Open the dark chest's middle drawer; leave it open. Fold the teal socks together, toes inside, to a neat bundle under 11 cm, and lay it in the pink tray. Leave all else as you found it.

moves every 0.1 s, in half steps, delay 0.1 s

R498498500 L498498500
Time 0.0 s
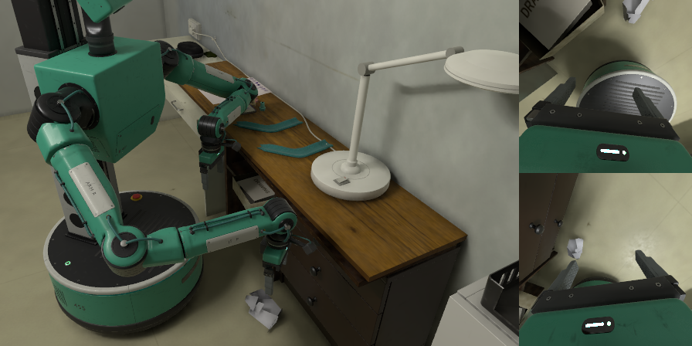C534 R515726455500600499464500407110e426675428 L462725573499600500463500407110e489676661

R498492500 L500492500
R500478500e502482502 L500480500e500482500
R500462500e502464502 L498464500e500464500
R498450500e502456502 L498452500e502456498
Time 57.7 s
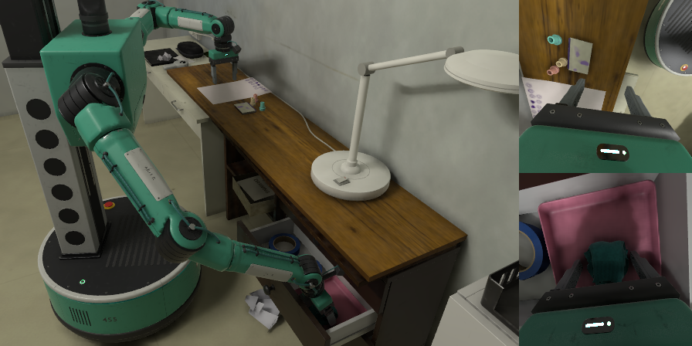C534 R553768461532593517546500411093e456672436 L470667666500600500411500454077e391613715

R496486499
R492466498501500498500
R489448494501500496500
R485440493503500497500
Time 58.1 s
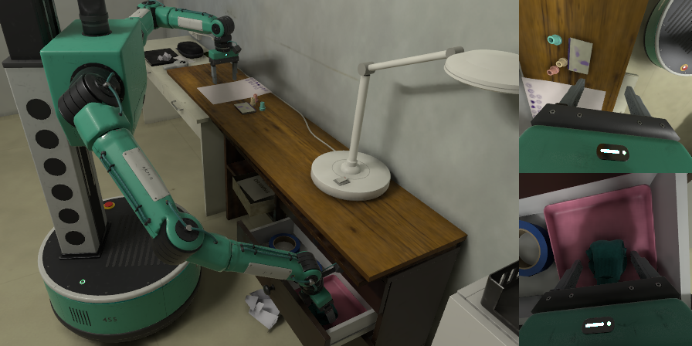C534 R552764461533593517546500411093e454670433 L471667666500600500411500454077e391613715

R478434489502500501500
R466424482498500506500
R458418480494500511500
R455414477494500513500
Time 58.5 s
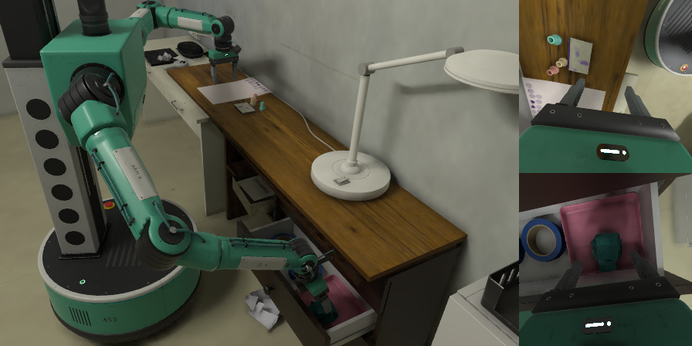C534 R546748458531594516546500411093e449663422 L470667666500600500411500454077e391613715

R456412479492500516500
R460410481491498520500
R471408486491498522500e511450480
R480404489487500525500
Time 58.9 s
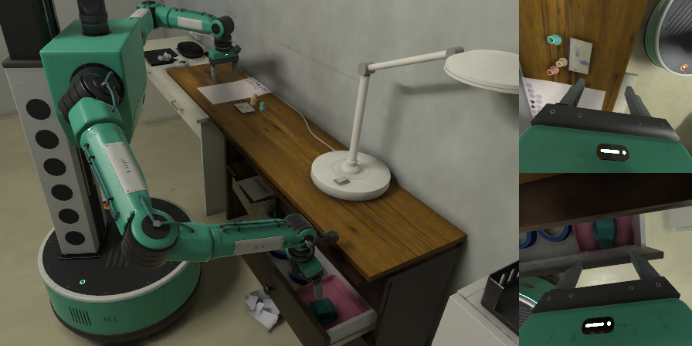C534 R537729454520598510546499411093e445652412 L470667666500600500411500454077e391613715

R497404497486500529500
R514408509486500529500
R527422515487500525500
R527438515491500520500
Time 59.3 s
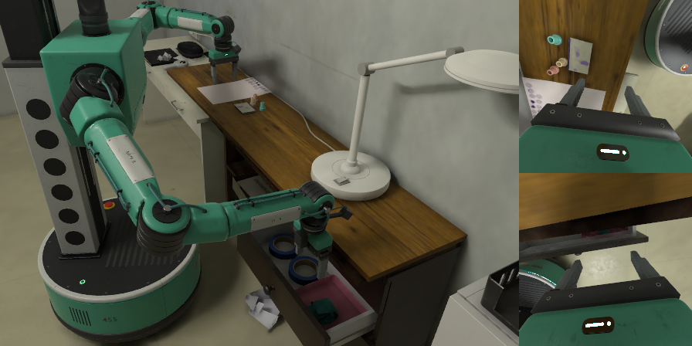C534 R538709454500600500546500411093e452644414 L471667666500600500411500454077e391613715

R518462510494500513500
R507482504
hold
hold
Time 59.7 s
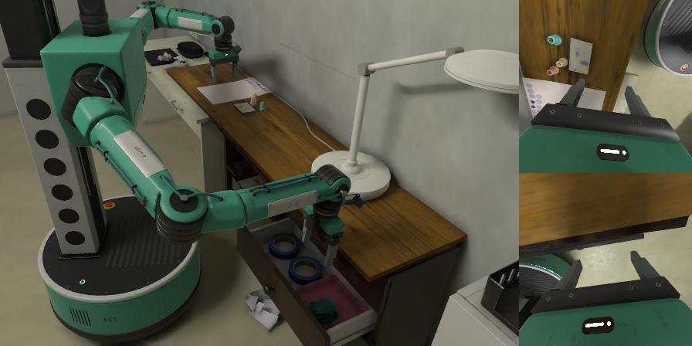C534 R541702456492600496546500411093e461642419 L471667666501600500411500454077e391613715

R500500500
hold
hold
hold
hold
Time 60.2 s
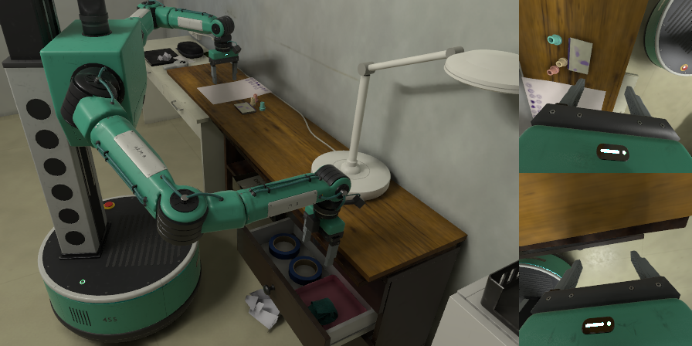C534 R541703456492600496546500411093e461642420 L470667666501600500411500454077e391613715

hold
hold
hold
hold
